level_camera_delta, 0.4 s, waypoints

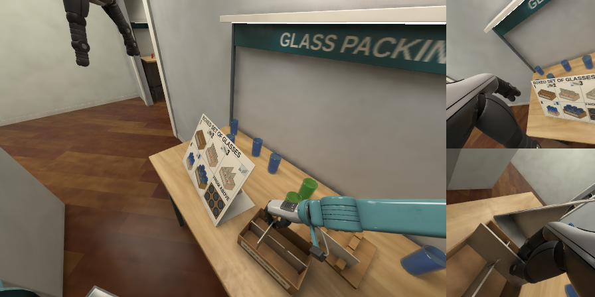R 164 515 249, -2 100 6, -74 -5 67, 0, tips 15 41 124, 21 55 125, 5 54 125. L -214 46 350, 0 100 0, -28 0 -96, 96, tips 15 12 123, 21 -106 124, 4 -106 125. Base. Camera 619, 0 62 78, 100 0 0

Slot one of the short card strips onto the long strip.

R500525500500500500501t502513495i500493497m500495498 L500500499 B500500500
